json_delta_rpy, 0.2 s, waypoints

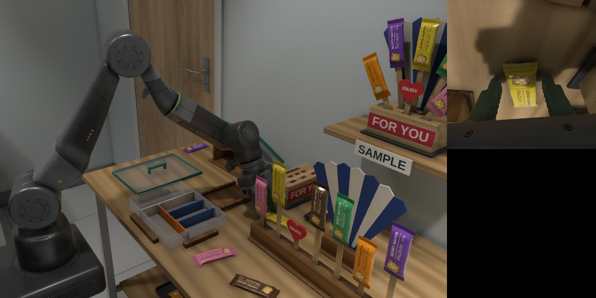R 588 -292 20, 12 -41 -90, 96 27 0, 48. Base. Camera -69 -975 628, 54 74 -41, 81 -59 1

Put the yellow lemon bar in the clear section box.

{"arm": {"position": {"x": -0.3, "y": -0.4, "z": -3.0}, "rotation": {"roll": 0.0, "pitch": -0.1, "yaw": 0.1}}}
